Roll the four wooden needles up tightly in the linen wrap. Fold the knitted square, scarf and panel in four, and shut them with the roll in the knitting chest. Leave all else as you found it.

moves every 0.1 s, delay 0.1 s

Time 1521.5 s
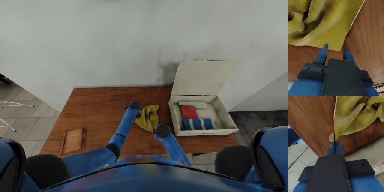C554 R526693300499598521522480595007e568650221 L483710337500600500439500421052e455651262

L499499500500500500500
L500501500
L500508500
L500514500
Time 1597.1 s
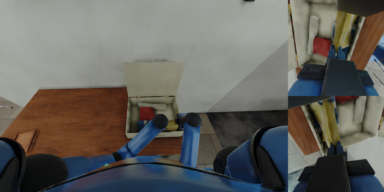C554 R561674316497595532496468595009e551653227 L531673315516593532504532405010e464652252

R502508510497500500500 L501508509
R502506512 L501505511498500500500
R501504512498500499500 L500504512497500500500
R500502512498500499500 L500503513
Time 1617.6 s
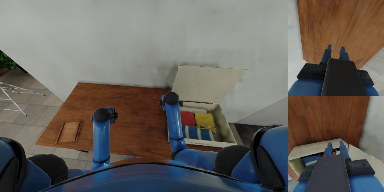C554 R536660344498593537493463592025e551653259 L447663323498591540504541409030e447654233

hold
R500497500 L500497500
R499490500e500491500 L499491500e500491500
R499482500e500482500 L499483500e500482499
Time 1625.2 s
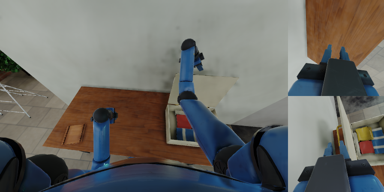C554 R607614396568574501490510401025e562604325 L447663323498591541504541409030e446654233

R514522499486499508500
R512520497488499507500
R509516497491500506500
R507511498493500504500
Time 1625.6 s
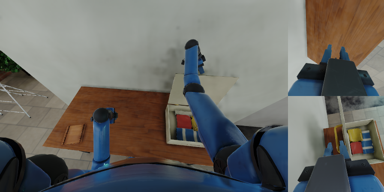C554 R613623396560579485491488401025e567595328 L447663323498591541504541409030e446654233

R503506499496499502500
hold
hold
hold
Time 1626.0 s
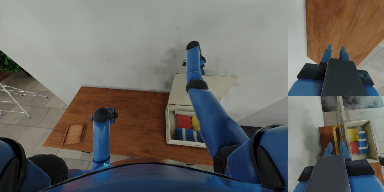C554 R614626395558579481491483402025e568593329 L447663323498591540504541409030e446654233

hold
R502502499
R505505499
R507509498
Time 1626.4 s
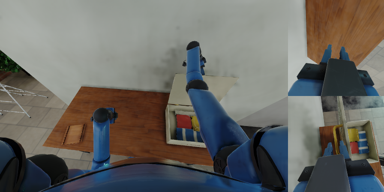C554 R615627395558579481492483402025e569594329 L447663323498591541504541409030e446654233

R508511498
R508512498
R508511498
R507509498
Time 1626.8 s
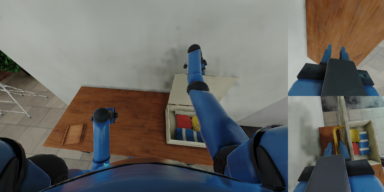C554 R619632394558579481491483402025e570595327 L447663323498591540504541409030e446654233

R505506498
hold
hold
R500500500500500500488
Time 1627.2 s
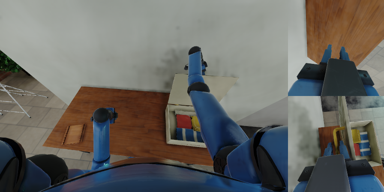C554 R620633394558579481491483402025e571596327 L447663323498591540504541409030e446654233

hold
hold
hold
hold
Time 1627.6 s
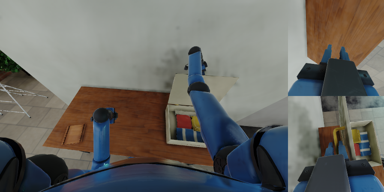C554 R620634394558579481491483402013e571596327 L447663323498591541504541409030e446654233

hold
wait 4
R501499499501500500500
R501499498503500500500
R501499497503500500500
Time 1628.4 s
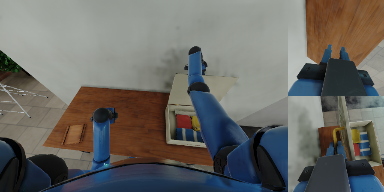C554 R620633394558580482491484402013e571598326 L447663323498591541504541409030e446654233

R500498495502500500500
R499498492502501500500
R499497490503501500500
R499496488504500499500
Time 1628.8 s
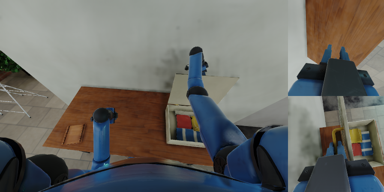C554 R620633392558580485491488401014e571602324 L447663323498591540504540409030e446654232

R499496486504500499500
R498496483505500499500
R498496480506500499500
R498496479506500500500
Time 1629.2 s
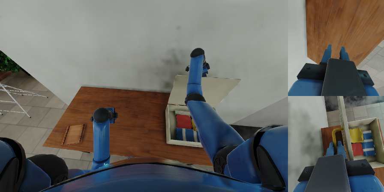C554 R620631386559581492491497400014e570615317 L447663323498591540504540409030e446654233

R498497480506501500500
R498497478507501499500
R498497476508500499500
R498498474508500499500
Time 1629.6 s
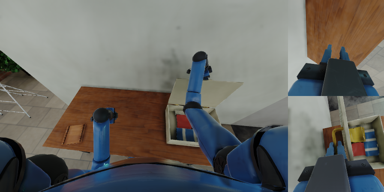C554 R619630378559581502491508401014e569625309 L447663323498591540504540409030e446654232

R498499473508501499500
R498500473508501499500
R498500474508500499500
R498501475508500499500
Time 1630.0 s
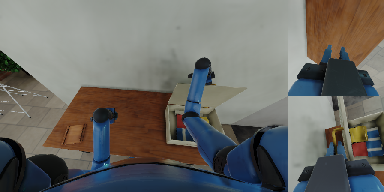C554 R618629367560579512491522403013e568635298 L447663323498591540504540409030e446654233

R498502475509500499500
R498503475509501499500
R498504475508501499500
R498505476508500499500
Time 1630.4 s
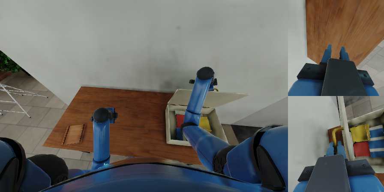C554 R617630357561576523492535407013e566643287 L447663323498591540504540409030e446654233

R499506476509500500500
R498508476509499503500
R498509477509497505500
R498509478509496506500
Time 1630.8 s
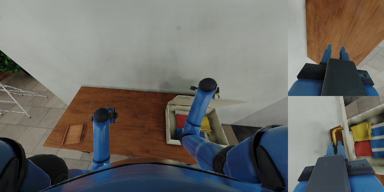C554 R616633347559573535492548413013e564649273 L447663323498591540504540409030e446654233

R498509478509495507500
R497510478508495507500
R497511478507495507500
R497512478504495507500
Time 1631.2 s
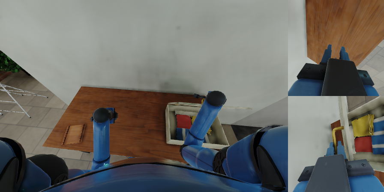C554 R615637337548573548493558419013e562653258 L447663323498591540504540409030e446654233

R497512478502495507500
R497513479501495506500
R497514480501495506500
R497515480501495507500
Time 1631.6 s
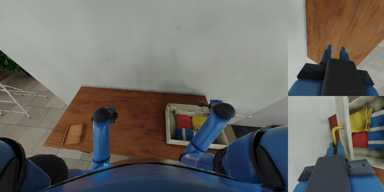C554 R613642328537575555493561421013e558654249 L447663323498591540504541409030e446654233

R497515480501495507500
R497516481501495507500
R497516482502495507500
R497517482502495507500
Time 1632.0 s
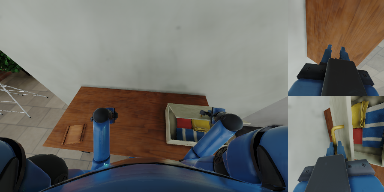C554 R612649320524577559493562422013e552654242 L447663323498591540504541409030e446654233

R497517483501495506500
R497518483501495506500
R497519484501494507500
R498519485501494507500
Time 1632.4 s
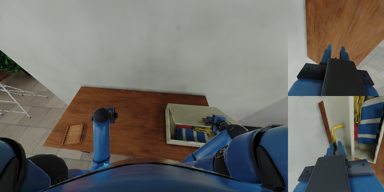C554 R611657312511577562493563423013e547654239 L447663323498591540504541409030e446654233

R498519485501495506500
R498520486501495506500
R497521486501494507500
R498521487501494507500
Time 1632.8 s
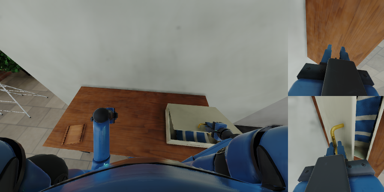C554 R610666306497577564493564424013e544654240 L447663323498591540504541409030e446654233

R498521488501495506500
R498519490501495505500
R498517491501496505500
R499516492501496505500
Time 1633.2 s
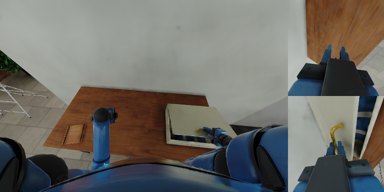C554 R609675302485574565493565424013e544654241 L447663323498591540504541409030e446654233

R499516493501496505500
R499515494501496505500
R499514494500496504500
R499513495500497503500
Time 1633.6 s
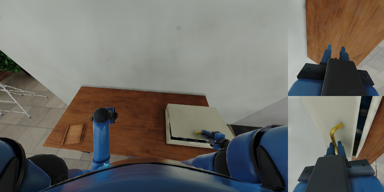C554 R608681299477572566493566425013e546654242 L447663323498591540504541409030e446654233

R499512496500498502500
R499510496500499501500
R500508497
R500505498
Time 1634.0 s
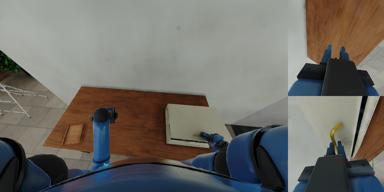C554 R608687297472571565493566425013e547654242 L447663323498591540504541409030e446654233

hold
hold
hold
R500501499
R500503499
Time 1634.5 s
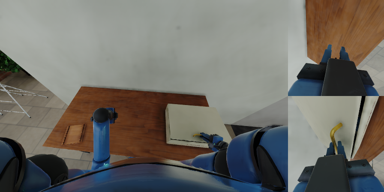C554 R608688297472571565493566425013e547654242 L447663323498591540504541409030e446654233

R500505499
R500506498501500500500
R500506498
R500505499
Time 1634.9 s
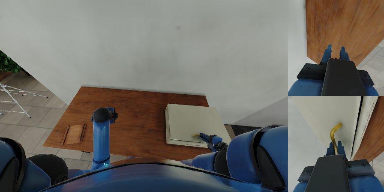C554 R608690296472570566493567426013e546654242 L447663323498591540504541409030e446654233

R500505499
R500505499
R500505499
R500504499
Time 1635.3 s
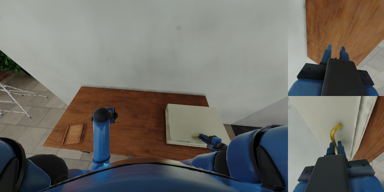C554 R608693296472570566493567426013e546654242 L447663323498591541504541409030e446654233

R500504499
R500504499
R500504499
R500503499
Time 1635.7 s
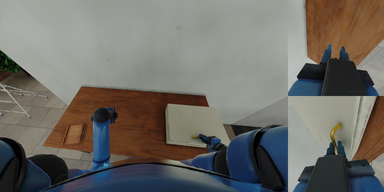C554 R608694296472570566493567426013e546654242 L447663323498591541504541409030e446654233

R500503499
R500503499
R500503499
hold
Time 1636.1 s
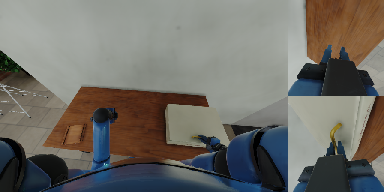C554 R608696295472570566493567426013e546654242 L447663323498591540504541409030e446654233

R500502499
R500503499
R500502499501500500500
R500501500
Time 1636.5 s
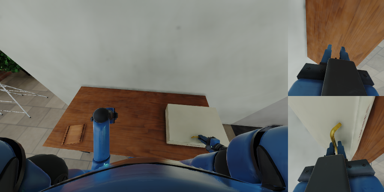C554 R608697295472570566493567426013e546654242 L447663323498591540504541409030e446654233

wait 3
R500501499
R500502499
hold
R500500500
hold
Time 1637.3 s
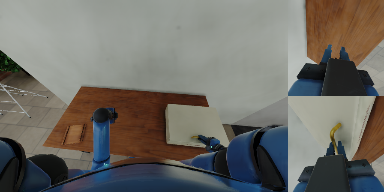C554 R608697295472569566493568427013e546654242 L447663323498591541504541409030e446654233

hold
hold
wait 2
R499499499499499500507
R499498499499499500513
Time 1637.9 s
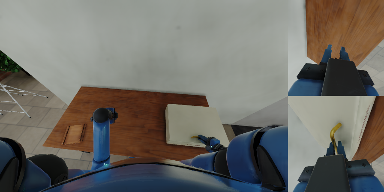C554 R608697295472570566493567426013e546654242 L447663323498591540504541409030e446654233

R499498499
hold
hold
hold
hold
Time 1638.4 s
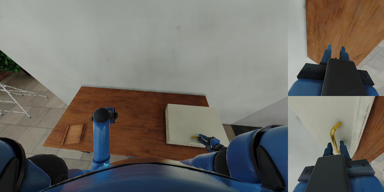C554 R608696295471570565494567426026e546654242 L447663323498591541504541409030e446654233

R501499500
R501497497
R502493494
R504489491
R506486488
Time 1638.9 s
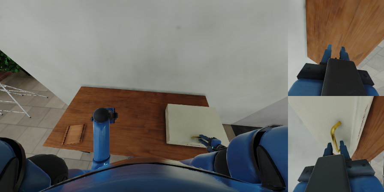C554 R608694293471570565494567426026e546654243 L447663323498591541504541409030e446654233

R505483488500499499500
R504480491499497497507
R502479499499495495500
R499479507499492492512
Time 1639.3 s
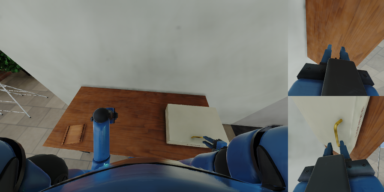C554 R610685289472572564500566425026e548654243 L447663323498591541504541409030e446654233

R496479512499491491500
R495480514500491491518
R495481514500491491500
R494481514500490491505
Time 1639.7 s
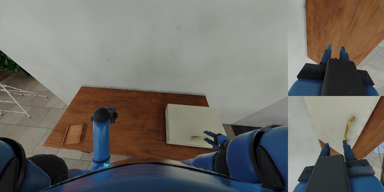C554 R609676295474576559519564426044e549654243 L447663323498591541504541409030e446654233

R492482514500490490500
R489484514500490490505
R487485514500490490500
R486486513500491490504
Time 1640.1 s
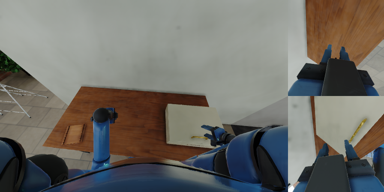C554 R604669301478581555540559430054e549654242 L447663323498591541504541409030e446654233

R487487512500491490500
R488488511500492491500
R491491509500494493500
R494494506500496496500
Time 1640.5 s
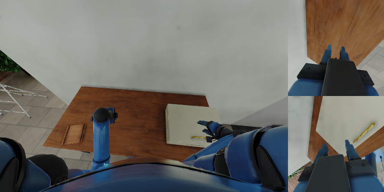C554 R599664306483584552556552435058e549654241 L447663323498591541504541409030e446654233

R497496503500498498500
hold
hold
hold
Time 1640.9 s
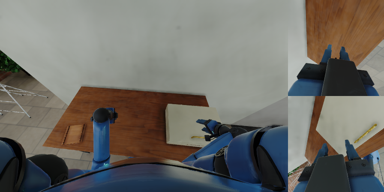C554 R598663307483584552558551436058e549654241 L447663323498591541504541409030e446654233

R500500500
hold
hold
hold
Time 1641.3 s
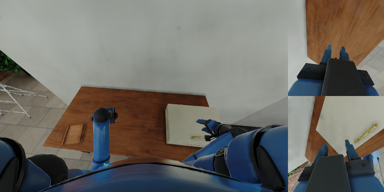C554 R598663307483584552558551436058e549654241 L447663323498591541504541409030e446654233

hold
hold
hold
hold
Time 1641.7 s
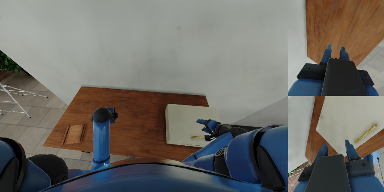C554 R598663307483584552558551436058e549654241 L447663323498591541504541409030e446654233

done
